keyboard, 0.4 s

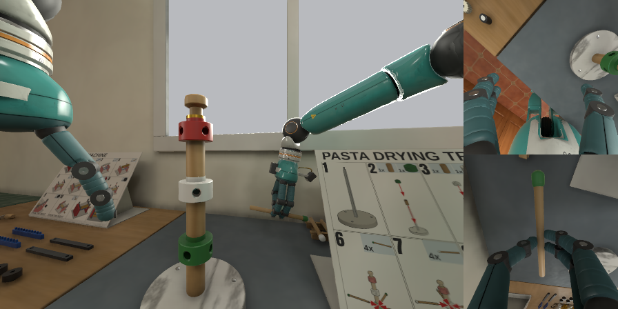R 130 161 445, -22 98 4, 1 4 -100, 7, tips 0 -13 146, 12 12 146, -12 12 147. L -212 63 144, 1 100 0, 86 0 51, 126, tips 0 75 145, 12 -74 147, -12 -74 147. Base. Head -31 0. Camera 255, 0 0 100, 100 0 0

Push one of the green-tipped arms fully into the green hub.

R> a96 r12 s23 i9 q39 l1 x7
